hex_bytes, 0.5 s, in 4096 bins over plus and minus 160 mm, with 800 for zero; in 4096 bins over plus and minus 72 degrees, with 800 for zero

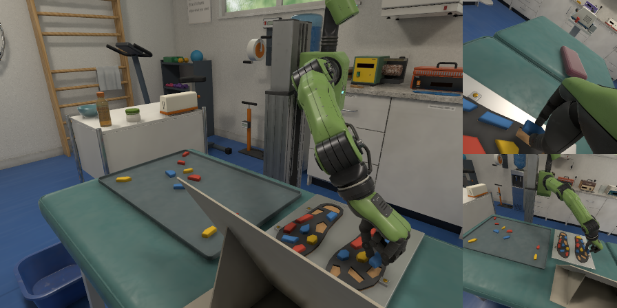R 284 392 445, 0 100 5, 72 4 -69, 6, tips 15 32 124, 15 60 125, 7 45 63, -11 43 55. Base. Camera 452, -1 36 93, 100 2 0

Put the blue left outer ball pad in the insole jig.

7EE7F07F8800800800FFF800800800800800800800800800800800800800800818
